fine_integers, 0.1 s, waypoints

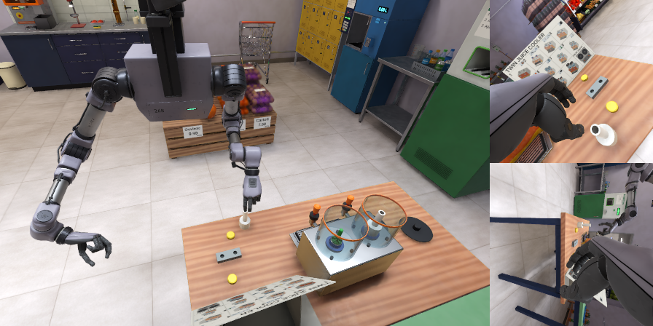R 399 -341 133, 67 38 -64, -50 86 0, 36, tips 15 21 125, 23 72 125, 5 72 126, -11 40 66, -27 38 59. L 256 260 192, 0 0 -100, -98 18 0, 44, tips 15 -18 125, 23 -77 125, 5 -77 125, -11 -40 66, -27 -38 59. Base. Camera 969 100 1038, -75 15 -64, 17 99 3
39869,-34102,13297,-5945,21990,2743,3620,1486,2115,12451,2275,7223,12546,500,7247,12557,-1131,4012,6579,-2709,3779,5912,25559,26029,19245,-20143,24060,36,4415,1544,-1750,12454,2319,-7681,12523,500,-7650,12532,-1131,-4012,6588,-2705,-3764,5944,0,0,0

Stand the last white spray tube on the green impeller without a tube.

39918,-34108,13360,-5958,21957,2758,3614,1502,2071,12455,2297,7313,12572,500,7243,12561,-1142,4040,6601,-2741,3782,5876,23909,25670,17410,-20514,23811,-19,4433,1551,-1730,12455,2362,-7681,12522,500,-7638,12528,-1155,-4029,6505,-2732,-3757,5952,-8,24,0
